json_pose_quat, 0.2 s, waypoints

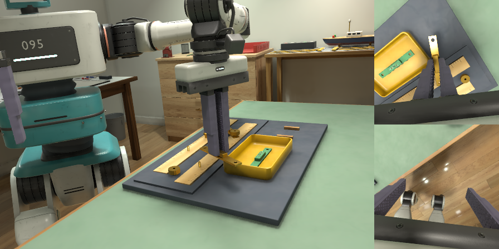R 484 -67 170, 0 0 -100, 0 -100 0, 128. L 484 335 79, 1 0 -100, 24 -97 0, 11. Base. Camera 1011 135 307, -92 25 -30, 29 95 -10
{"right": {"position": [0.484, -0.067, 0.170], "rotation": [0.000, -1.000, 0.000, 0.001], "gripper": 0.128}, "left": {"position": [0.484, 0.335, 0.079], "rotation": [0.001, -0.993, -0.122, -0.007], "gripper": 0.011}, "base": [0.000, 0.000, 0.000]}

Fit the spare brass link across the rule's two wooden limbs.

{"right": {"rotation": [0.000, -1.000, 0.000, 0.000]}, "left": {"position": [0.431, 0.324, 0.075], "rotation": [-0.002, -0.999, -0.043, -0.001], "gripper": 0.000}}
